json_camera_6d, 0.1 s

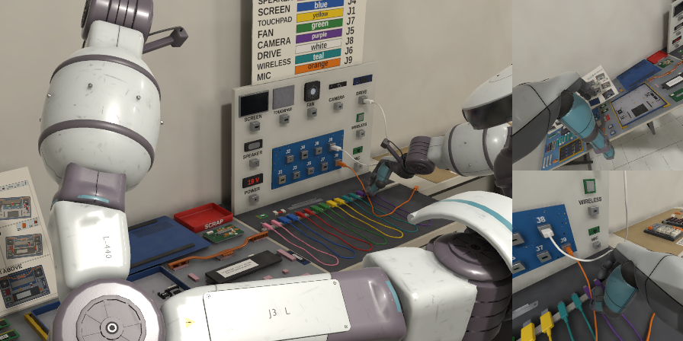R 333 59 2182, -57 70 42, 21 -37 90, 10, tips 24 37 133, 26 80 135, 9 54 93. L -247 -40 1167, -1 93 38, 63 30 -72, 119, tips 21 14 152, 30 -130 154, 6 -130 154. Base. Camera 887, 1 -93 -38
{"right": {"position": [0.333, 0.059, 2.182], "rotation": [-0.794, -0.605, -0.063, 0.211, -0.372, 0.904], "gripper": 0.010, "thumb": [0.024, 0.037, 0.133], "index": [0.026, 0.080, 0.135], "middle": [0.009, 0.054, 0.093]}, "left": {"position": [-0.247, -0.040, 1.167], "rotation": [0.779, -0.226, 0.584, 0.626, 0.301, -0.719], "gripper": 0.119, "thumb": [0.021, 0.014, 0.152], "index": [0.030, -0.130, 0.154], "middle": [0.006, -0.130, 0.154]}, "base": [0.000, 0.000, 0.000]}

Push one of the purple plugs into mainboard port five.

{"right": {"position": [0.333, 0.061, 2.184], "rotation": [-0.792, -0.607, -0.063, 0.213, -0.372, 0.903], "gripper": 0.009, "thumb": [0.024, 0.037, 0.133], "index": [0.026, 0.079, 0.135], "middle": [0.008, 0.054, 0.092]}, "left": {"position": [-0.247, -0.040, 1.167], "rotation": [0.780, -0.225, 0.584, 0.626, 0.302, -0.719], "gripper": 0.119, "thumb": [0.021, 0.014, 0.152], "index": [0.030, -0.130, 0.154], "middle": [0.006, -0.130, 0.154]}, "base": [0.000, 0.000, 0.001]}
